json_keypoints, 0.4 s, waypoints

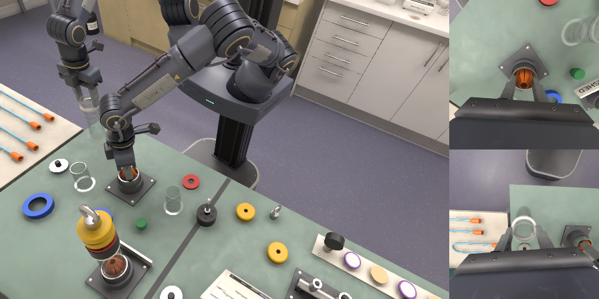R 495 -178 159, 0 0 -100, -29 96 0, 49. L 557 69 81, 0 0 -100, 53 85 0, 34. Camera 824 531 762, -58 -34 -74, -61 78 12
{"right": {"points": [495.0, -178.9, 278.7, 505.1, -211.3, 158.6, 485.1, -145.7, 158.8]}, "left": {"points": [556.6, 69.4, 200.5, 571.2, 92.3, 80.6, 542.7, 46.6, 80.5]}}

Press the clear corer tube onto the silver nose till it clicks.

{"right": {"points": [494.6, -178.3, 278.9, 503.0, -205.9, 158.9, 487.1, -151.1, 158.8]}, "left": {"points": [557.1, 69.6, 200.7, 575.0, 99.2, 80.6, 538.6, 39.5, 80.8]}}
